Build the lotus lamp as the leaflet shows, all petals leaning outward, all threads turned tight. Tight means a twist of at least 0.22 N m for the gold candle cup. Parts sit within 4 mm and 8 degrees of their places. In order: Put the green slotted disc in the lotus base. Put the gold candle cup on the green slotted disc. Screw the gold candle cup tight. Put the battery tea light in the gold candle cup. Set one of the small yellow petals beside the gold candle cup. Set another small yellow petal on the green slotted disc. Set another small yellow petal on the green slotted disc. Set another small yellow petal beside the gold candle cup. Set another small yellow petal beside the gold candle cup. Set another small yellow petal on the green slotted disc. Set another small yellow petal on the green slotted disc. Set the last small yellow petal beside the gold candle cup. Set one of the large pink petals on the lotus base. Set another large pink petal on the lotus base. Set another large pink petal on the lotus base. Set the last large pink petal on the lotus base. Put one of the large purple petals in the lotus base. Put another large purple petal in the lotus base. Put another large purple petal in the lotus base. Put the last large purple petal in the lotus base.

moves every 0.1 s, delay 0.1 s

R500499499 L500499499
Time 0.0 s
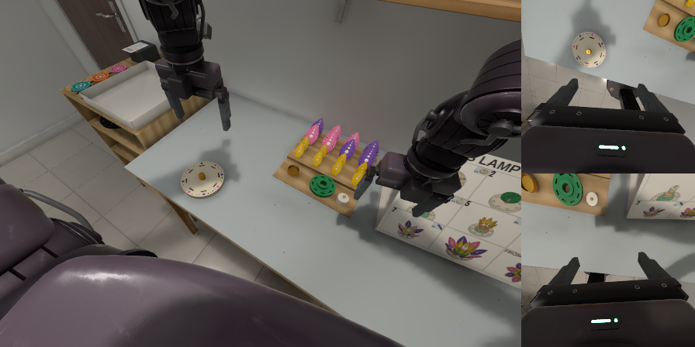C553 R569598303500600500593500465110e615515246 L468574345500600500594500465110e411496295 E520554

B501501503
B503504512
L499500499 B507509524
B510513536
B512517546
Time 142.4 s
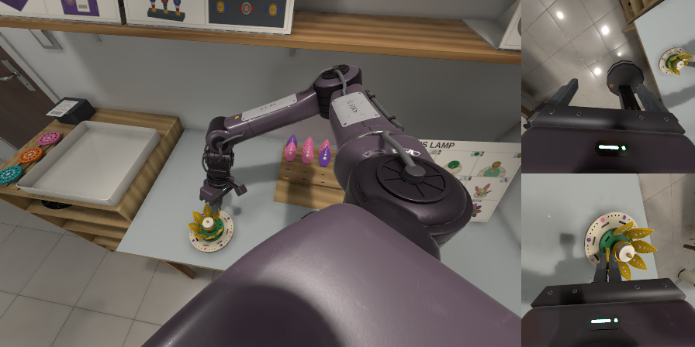C553 R463656327482594471450466420003e544559349 L385574250500600500571500570110e407496178 E455554

hold
R501499501
hold
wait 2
R501502499
R501505499
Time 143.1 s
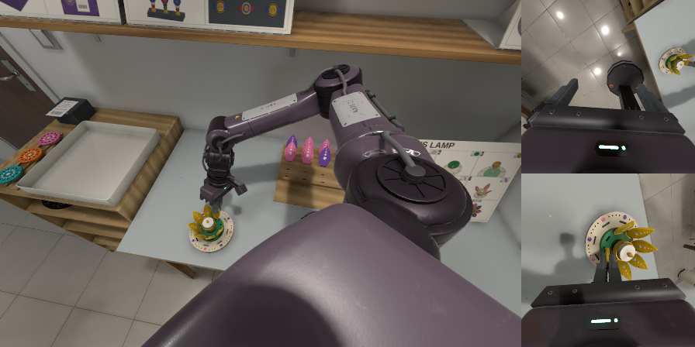C553 R464656328482594471450466420003e544559349 L385574250500600500571500570110e407496178 E455554

R501506499
R501505500
R501503500
hold
hold
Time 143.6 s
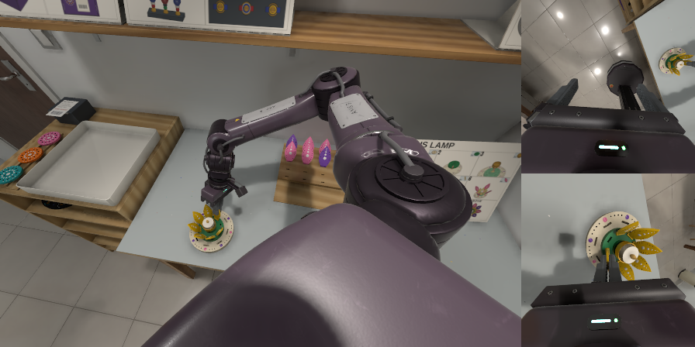C553 R464658328482594471450466420003e543560349 L385574250500600500571500570110e407496178 E455554

R501503500498500502500
R502507501496500503513
hold
R501501500
hold
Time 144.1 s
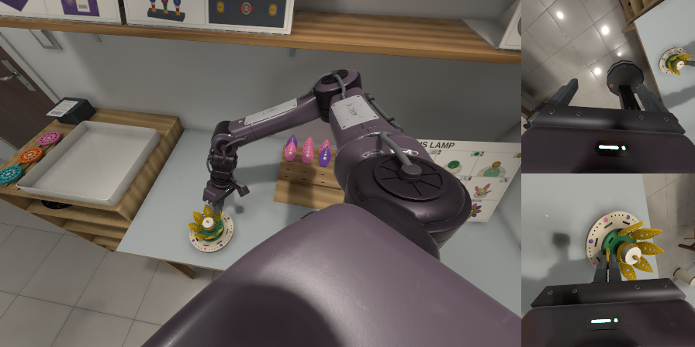C553 R464660328480592468451462421003e544561349 L385574250500600500571500570110e407496178 E455554

hold
R500499499
R501498499
R502493501
R503487503e502492501
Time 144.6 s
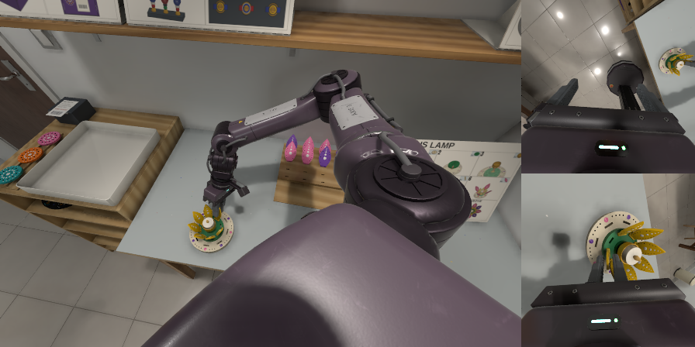C553 R464661328480593468451462421016e544561349 L385574250500600500571500570110e407496178 E455554

R504482505e504490501
R508479507e507489501
R519482511501500500500
R532487515502500499500
R546492519503500499500
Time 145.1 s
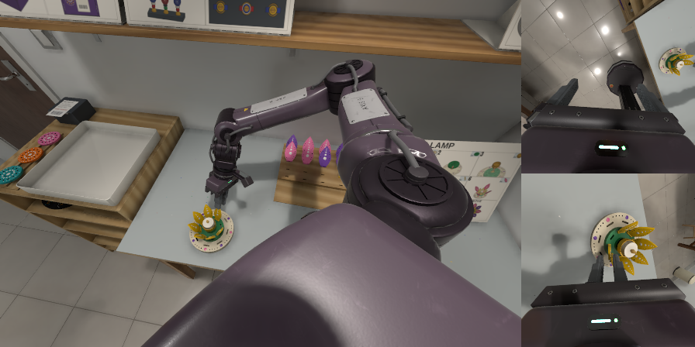C553 R469652332480593469451463421016e551556349 L385574250500600500571500570110e407496178 E455554

R555495522504500499500
R559498523503498500500
R560500523501496500500
R559501524500495499500
R559502525499493499500
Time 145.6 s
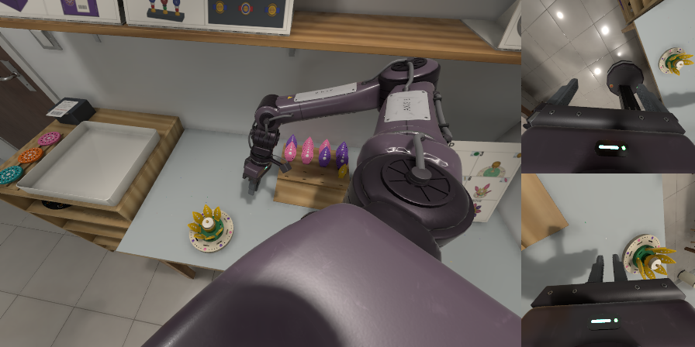C553 R498649344481594473453467418016e574552340 L385574250500600500571500570110e407496178 E455554

R559501525499492499500
R559501525500492499500
R559500525500493499500
R559500525500493499500
R558500526500492500500
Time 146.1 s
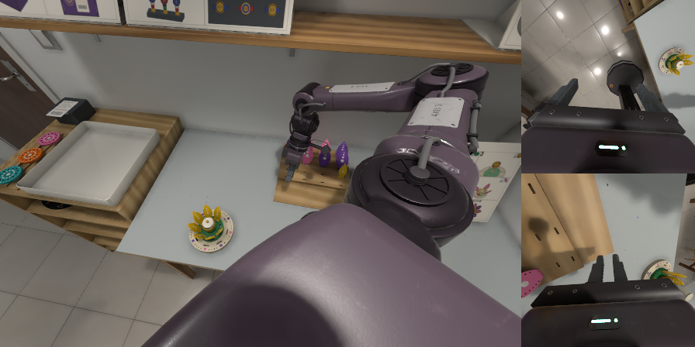C553 R531650359486594470464467413016e586550332 L385574250500600500571500570110e407496178 E455554

R558500526499492500500
R558499525499492499500
R557499524500492499500
R555500522498494499500
R551502518496496500500e468507522
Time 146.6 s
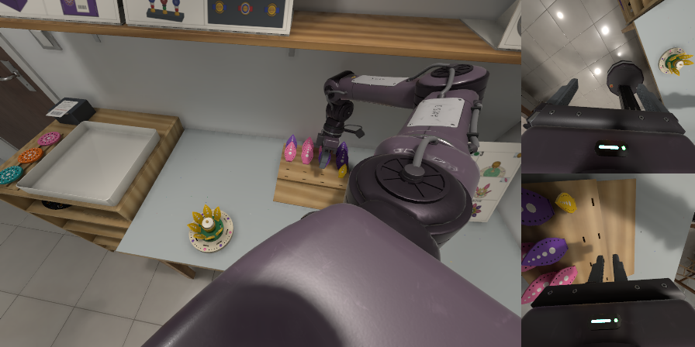C553 R564650373491594467477465409016e585551333 L385574250500600500571500570110e406496178 E455554

R543502514496498500500e460509525
R536500514498499500500e456515523
R525502509e464518515
R516502506e477515508
R509501501
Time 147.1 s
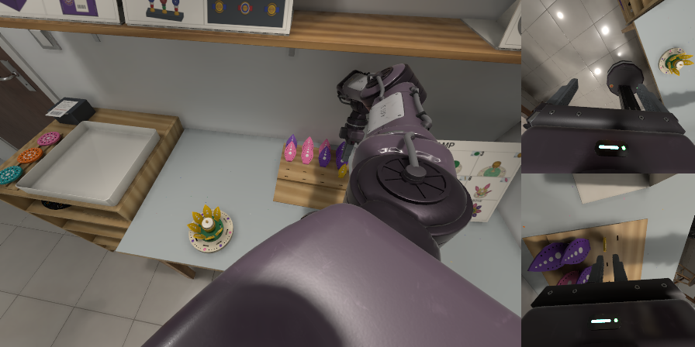C553 R586652381491592461481460411016e567558343 L385574250500600500571500570110e407496177 E455554

R503500498
hold
hold
hold
hold
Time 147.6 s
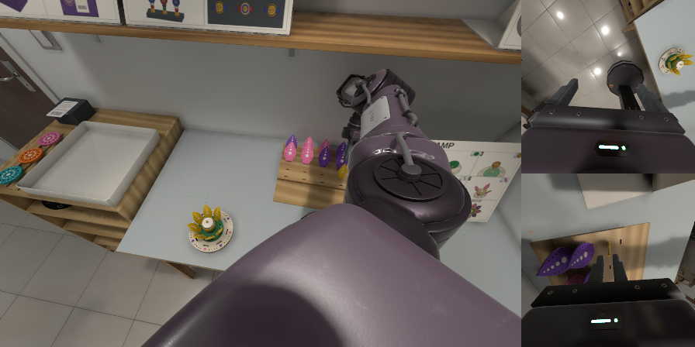C553 R588653382491592461481460410016e564560344 L385574250500600500571500570110e406496178 E455554

R499499497
R499498496
hold
R499499498500499500500
hold
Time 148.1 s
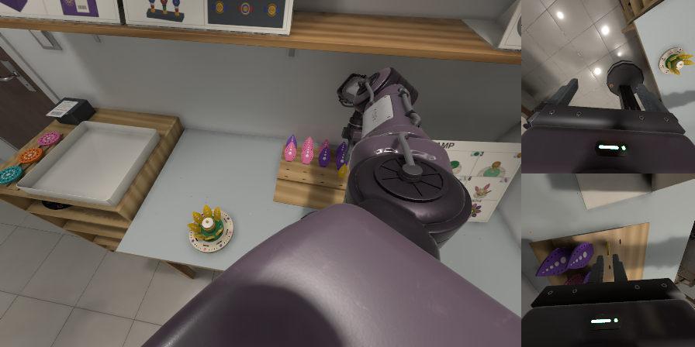C553 R588653382492592461481460410016e565559344 L385574250500600500571500570110e406496178 E455554

R499499498
R499503495
R499512491
R498519489
R498521489
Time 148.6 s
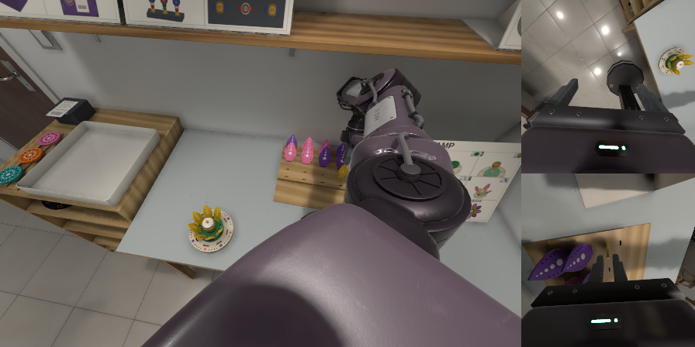C553 R587657380492591460482460410016e567559343 L385574250500600500571500570110e407496178 E455554

R498518490
R498511493
R499505496
hold
hold
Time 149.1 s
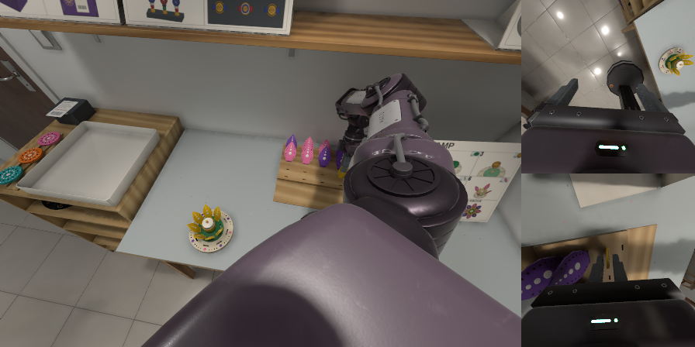C553 R587664377492591460481460410016e570561342 L385574250500600500571500570110e406496178 E455554

R500499498500500500484
hold
hold
hold
hold
R499498498
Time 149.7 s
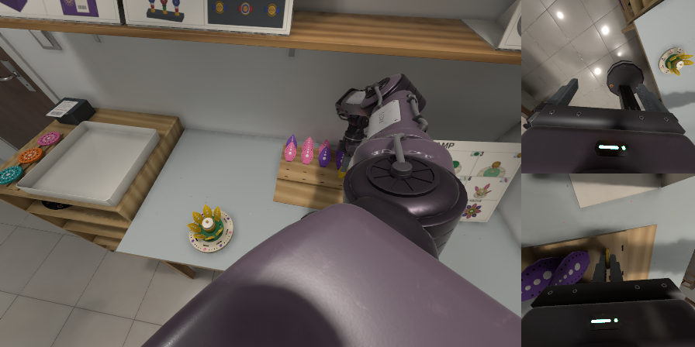C553 R587664377492591460481460410004e570561342 L385574250500600500571500570110e406496178 E455554

hold
hold
R500495498
R500491499
R500487499
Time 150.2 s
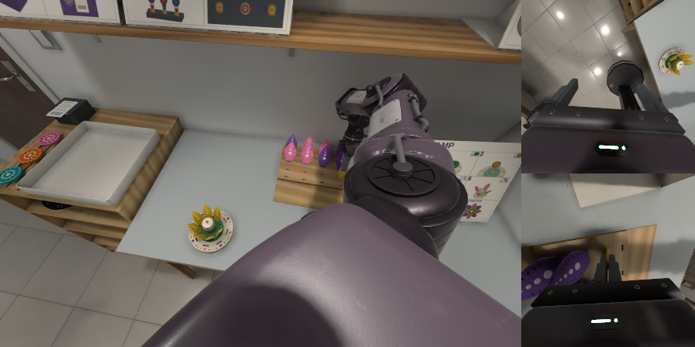C553 R586664377492591460481460410003e570560341 L385574250500600500571500570110e406496178 E455554

R498485497
R489483488
R477482479500501500500
R463485473501504500500
R451490470502507499500
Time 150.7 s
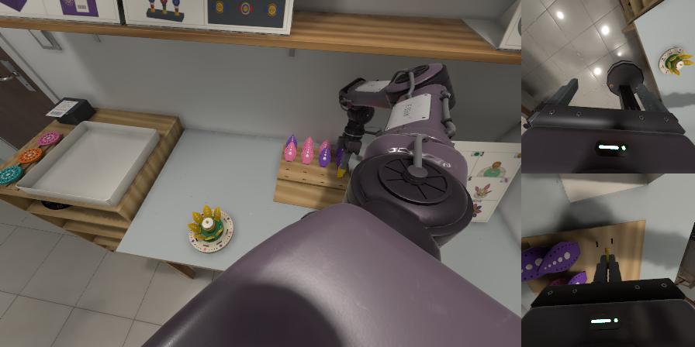C553 R581656373492592461481460410003e580553336 L385574250500600500571500570110e406496177 E455554

R443495470502513498500
R440498471502518498500
R440500471503521499500e513502486
R441500471503522499500e509504490
R441500471502522500500
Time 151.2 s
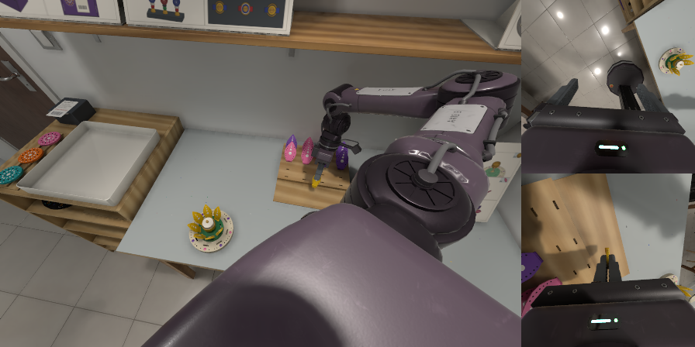C553 R551653358486594469456466417003e594550325 L385574250500600500571500570110e407496178 E455554

R441500471502522500500
R441501471501522500500
R441501471500522501500
R441501471500522501500
R441500471500522501500
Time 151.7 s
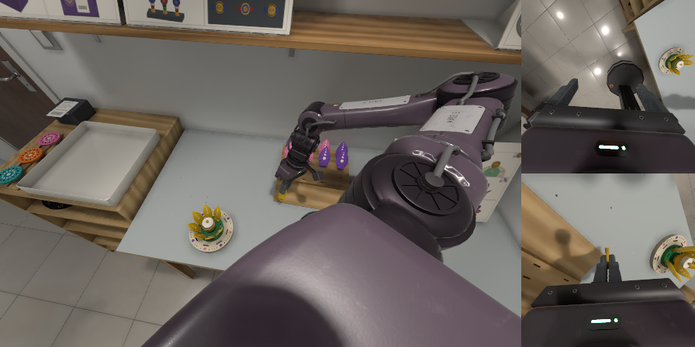C553 R518654344476595480425469442003e592551327 L385574251500600500571500570110e406496178 E455554

R441500470500522502500
R442500471500521502500
R445501472499516502500
R450502474499510502500e450503526
R458502479500506501500
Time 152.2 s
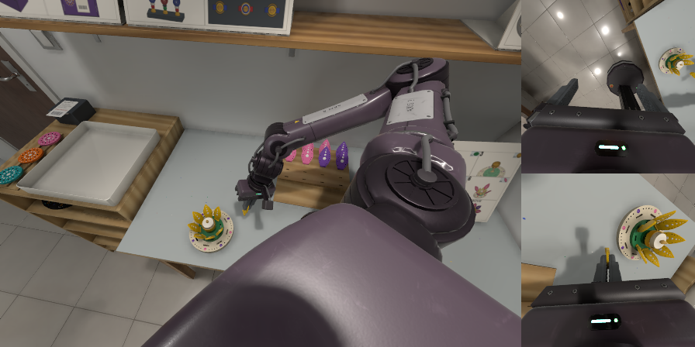C553 R486654329468594490409467474003e573552341 L385574250500600500571500570110e407496178 E455554

R467502483
R476502487
R484502492
R493501496
hold
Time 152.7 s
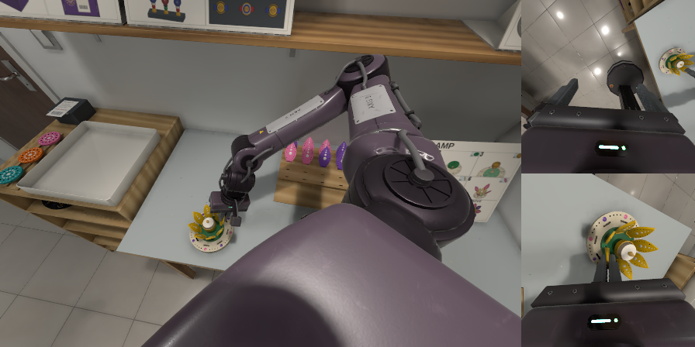C553 R469656321467594492408466479003e554554348 L385574250500600500571500570110e407496178 E455554

hold
R501500499
hold
R501500500
R502500501
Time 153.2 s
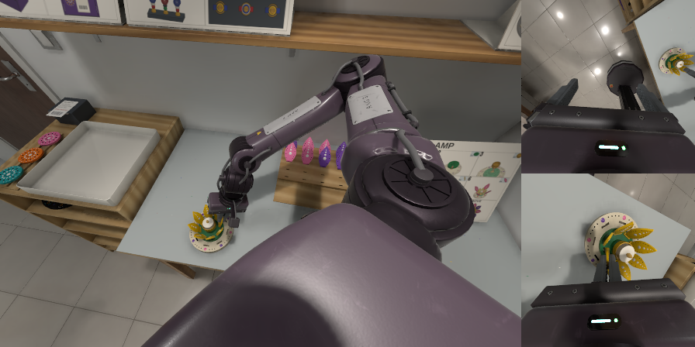C553 R468656320467594492408466479003e553554349 L385574250500600500571500570110e407496178 E455554

hold
R501500500
hold
hold
R501502499
R501504499
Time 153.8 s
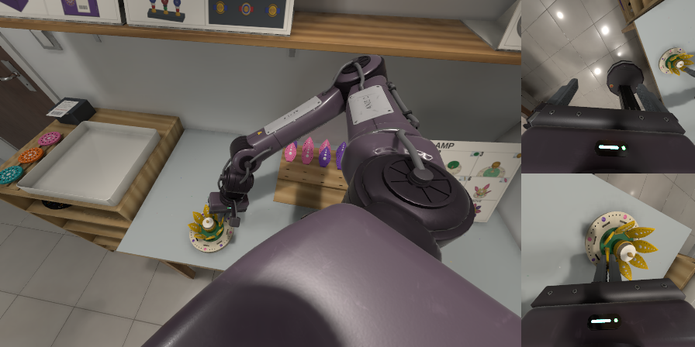C553 R468657321467594492408466479003e554554348 L385574250500600500571500570110e407496178 E455554

R501505500
R501505500
R501503499
hold
hold
